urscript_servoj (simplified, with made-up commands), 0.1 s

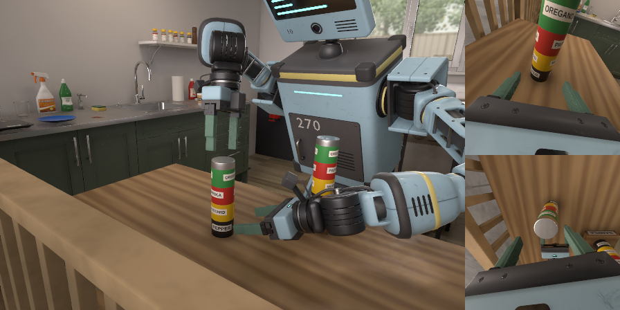R joints 143 1 -116 67 -58 70 130, 578 37 1069, 15 13 -98, -94 -29 -18, 84. L joints 90 49 -86 92 -36 31 -80, 556 108 904, 23 -90 -36, -97 -25 1, 84. Torso joints 427. Base. Camera 1002 526 1236, -65 -70 -28, -74 68 2
right: servoj([2.4877, 0.0218, -2.0180, 1.1767, -1.0068, 1.2158, 2.2676])
right: rq_move(61)
left: servoj([1.5628, 0.8550, -1.4946, 1.6082, -0.6216, 0.5358, -1.4030])
left: rq_move(61)
set_torso([0.427])
set_base([0.000, 0.000, 0.0000])

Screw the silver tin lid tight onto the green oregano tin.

right: servoj([2.5185, 0.1684, -1.9785, 1.4247, -1.1491, 1.0539, 2.0085])
left: servoj([1.6617, 0.9433, -1.5597, 1.6655, -0.6874, 0.5878, -1.3010])
set_base([0.000, 0.000, -0.0001])
